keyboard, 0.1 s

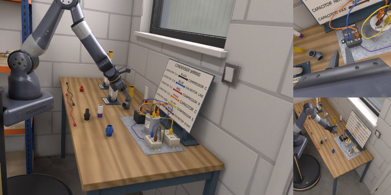R -50 389 1220, 59 78 21, 34 0 -94, 22. Base. Camera 517, 4 30 95, 99 -12 0

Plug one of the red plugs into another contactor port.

> a2 f1 w2
